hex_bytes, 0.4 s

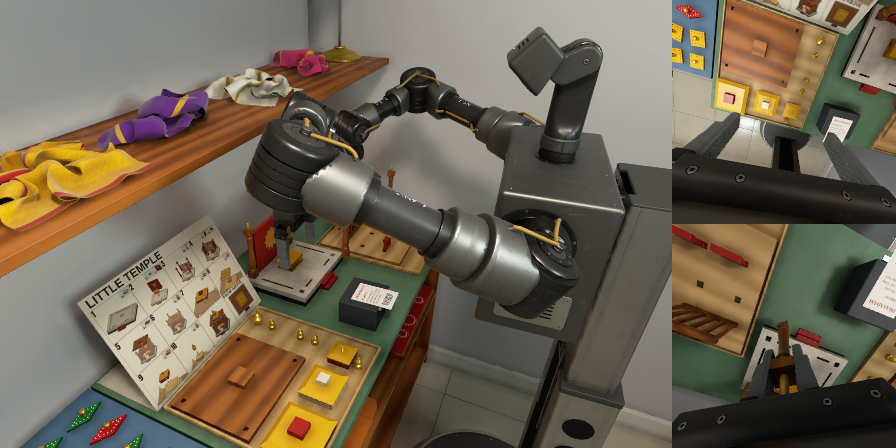R 31 682 1195, 0 100 0, 18 0 -98, 23. L -80 530 798, 0 100 0, 37 0 93, 110. Base. Camera 884, 0 51 86, 100 0 0

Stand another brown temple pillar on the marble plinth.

4D0B2C7EC7FF7FABB2FFF800800800800800800000800800800
